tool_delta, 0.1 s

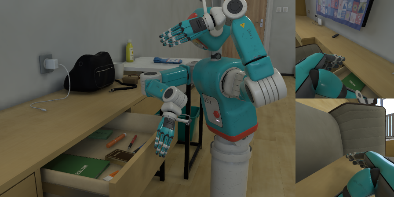R 38 360 772, -39 92 -2, 2 -1 -100, 63, tips 10 -13 78, 13 74 80, 3 76 80, -8 76 77, -19 74 64. L 63 32 757, -66 46 59, 66 -3 75, 63, tips 10 8 81, 14 -69 82, 3 -70 83, -8 -70 80, -19 -69 68. Camera 1020, 0 26 97, 100 1 0

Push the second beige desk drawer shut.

R484493507500500500500t500500500i501502498r500500500l500500500 L500500500500500500500
